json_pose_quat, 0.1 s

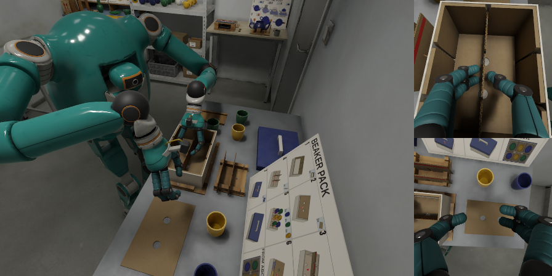R 560 -217 184, 37 9 -93, 47 -88 10, 53, tips 0 -36 133, 12 35 134, -12 35 134. L 434 -1 59, 24 -52 -82, -93 -36 -4, 13, tips 0 16 145, 12 -14 146, -12 -14 146. Base. Camera 792 -452 645, -39 63 -67, 83 55 3
{"right": {"position": [0.560, -0.217, 0.184], "rotation": [0.004, 0.950, 0.246, 0.193], "gripper": 0.053, "thumb": [0.000, -0.036, 0.133], "index": [0.012, 0.035, 0.134], "middle": [-0.012, 0.035, 0.134]}, "left": {"position": [0.434, -0.001, 0.059], "rotation": [0.154, 0.783, -0.544, 0.259], "gripper": 0.013, "thumb": [0.000, 0.016, 0.145], "index": [0.012, -0.014, 0.146], "middle": [-0.012, -0.014, 0.146]}, "base": [0.000, 0.000, 0.000]}

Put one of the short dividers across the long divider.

{"right": {"thumb": [0.000, -0.036, 0.132], "index": [0.012, 0.034, 0.134]}, "left": {"position": [0.434, -0.001, 0.068]}}
